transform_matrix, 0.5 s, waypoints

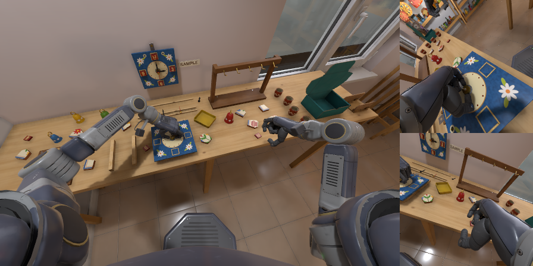R 434 -267 991, -1 34 -94, 98 17 6, 19, tips 17 23 107, 17 71 107, 6 43 74, -9 40 66, -21 39 59. L 495 131 886, -1 1 -100, -1 100 1, 13, tips 17 -27 106, 17 -66 107, 7 -44 74, -10 -40 66, -22 -40 59. Base. Head 0 55. Camera 106 0 1488, 57 0 -82, 0 -100 0
right matrix: -0.182 0.983 -0.007 0.434 0.923 0.174 0.344 -0.267 0.339 0.056 -0.939 0.991; gripper: 0.019; thumb: 0.017 0.023 0.107; index: 0.017 0.071 0.107; middle: 0.006 0.043 0.074; ring: -0.009 0.040 0.066; little: -0.021 0.039 0.059
left matrix: -1.000 -0.008 -0.005 0.495 -0.008 1.000 0.011 0.131 0.005 0.011 -1.000 0.886; gripper: 0.013; thumb: 0.017 -0.027 0.106; index: 0.017 -0.066 0.107; middle: 0.007 -0.044 0.074; ring: -0.010 -0.040 0.066; little: -0.022 -0.040 0.059
base: 0.000 0.000 0.000
head: -0.002 0.959

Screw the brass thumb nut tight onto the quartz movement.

right matrix: -0.182 0.983 -0.007 0.435 0.923 0.174 0.343 -0.267 0.339 0.056 -0.939 0.991; index: 0.017 0.072 0.108; middle: 0.006 0.043 0.073; ring: -0.010 0.040 0.066
left matrix: -0.543 -0.839 -0.005 0.493 -0.839 0.543 0.004 0.132 0.000 0.006 -1.000 0.886; index: 0.018 -0.065 0.107
base: 0.000 0.001 0.000
